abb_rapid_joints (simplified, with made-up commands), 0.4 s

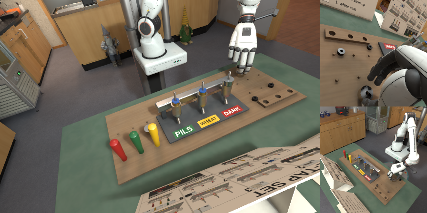R joints -49 21 108 -64 70 96, 513 314 60, 0 0 -100, 77 -64 0, 44, tips 21 33 176, 34 99 178, 9 99 178, -14 57 93, -30 55 84. Torso joints 462. Base. Camera 1019 -262 518, -69 16 -70, 36 92 -14
MoveAbsJ [-48.7,21.3,107.5,-63.8,69.6,95.9], v10, fine, tool0;
g_MoveTo 44.4;
Set_thumb [21.2,33.2,176.5];
Set_index [33.6,98.8,177.9];
Set_middle [8.5,99.1,178.0];
Set_ring [-13.7,57.2,93.5];
Set_little [-30.2,55.5,84.4];
Set_torso [462.2];
Set_base [0.0,0.0,0.0];

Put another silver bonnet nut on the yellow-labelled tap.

MoveAbsJ [-48.5,22.8,109.4,-63.8,65.7,99.6], v80, fine, tool0;
g_MoveTo 44.2;
Set_thumb [20.8,33.1,176.5];
Set_ring [-13.8,57.3,93.5];
Set_little [-30.7,56.2,83.8];
